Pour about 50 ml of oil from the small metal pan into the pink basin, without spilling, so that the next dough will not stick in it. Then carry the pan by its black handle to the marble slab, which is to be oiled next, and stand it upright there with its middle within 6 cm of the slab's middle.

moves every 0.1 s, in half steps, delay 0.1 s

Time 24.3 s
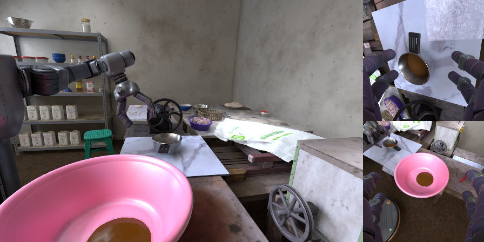C514 R398479293564558550564496423151t522413676i522587676m478587676r478413676e281520265 L458551453542591502409542501100t522559676i522440676m478440676r478560676e365496535

L500500500
hold
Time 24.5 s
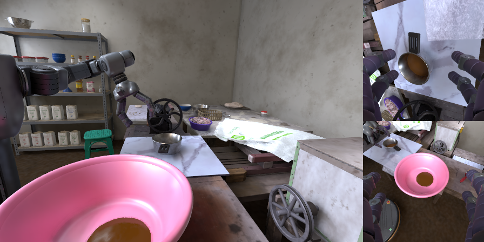C514 R398479293564558550564496423151t522413676i522587676m478587676r478413676e281520265 L458550453542591502409542501100t522559676i522440676m478440676r478560676e365496535

L498498501
hold
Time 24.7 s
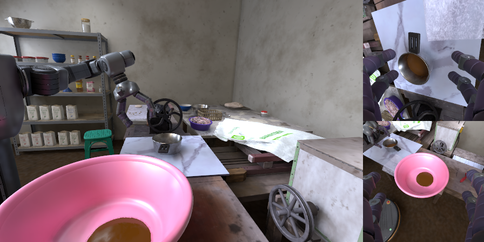C514 R398479293564558550564496423151t522413676i522587676m478587676r478413676e281520265 L458550453542591502409542502100t522559676i522440676m478440676r478560676e365496535

hold
hold
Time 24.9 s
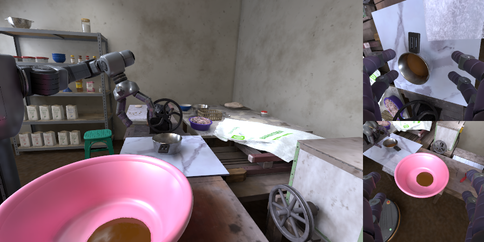C514 R398479293564558550564496423151t522413676i522587676m478587676r478413676e281520265 L458550453542591502409542502100t522559676i522440676m478440676r478560676e365496535

hold
L500500500
